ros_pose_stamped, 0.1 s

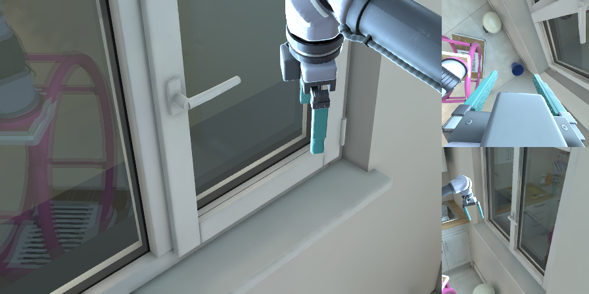R 458 -400 1513, -2 -27 -96, 14 -95 27, 80. Camera 503 311 1999, 9 -80 -60, -100 -8 -5
pose: {position: {x: 0.4579, y: -0.4004, z: 1.5132}, orientation: {x: 0.988, y: 0.069, z: -0.018, w: 0.136}}
gripper: {position: 0.0800}

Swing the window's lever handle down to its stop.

pose: {position: {x: 0.4688, y: -0.4388, z: 1.4894}, orientation: {x: 0.970, y: 0.104, z: -0.008, w: 0.218}}
